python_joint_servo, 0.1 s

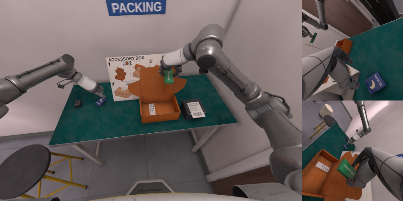R joints 46 43 -27 128 66 -83 -17, 597 -110 309, 37 -3 -93, 14 99 3, 25, tips 13 20 135, 17 74 135, 7 48 73, -11 44 65. L joints 58 57 -61 73 124 -71 -113, 675 305 104, 28 -21 -94, 52 85 -3, 41, tips 12 -11 134, 16 -90 136, 7 -47 80, -11 -43 71. Torso joints 800. Base. Head -3 50. Camera 134 -3 674, 64 -3 -77, -5 -100 0
right.servo_j([0.808, 0.748, -0.474, 2.231, 1.156, -1.450, -0.295])
right.gripper.move(0.025)
right.move_thumb(0.013, 0.020, 0.135)
right.move_index(0.017, 0.074, 0.135)
right.move_middle(0.007, 0.048, 0.073)
right.move_ring(-0.011, 0.044, 0.065)
left.servo_j([1.007, 1.001, -1.061, 1.271, 2.161, -1.245, -1.978])
left.gripper.move(0.041)
left.move_thumb(0.012, -0.011, 0.134)
left.move_index(0.016, -0.090, 0.136)
left.move_middle(0.007, -0.047, 0.080)
left.move_ring(-0.011, -0.043, 0.071)
torso.move(0.800)
base.move(0.000, 0.000, 0.000)
head.move(-0.051, 0.872)

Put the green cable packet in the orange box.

right.servo_j([0.722, 0.729, -0.502, 2.213, 1.140, -1.382, -0.421])
right.gripper.move(0.009)
right.move_thumb(0.014, 0.026, 0.134)
right.move_index(0.017, 0.070, 0.135)
left.servo_j([1.026, 0.954, -1.037, 1.085, 2.157, -1.384, -2.115])
left.move_middle(0.007, -0.048, 0.079)
head.move(-0.054, 0.873)
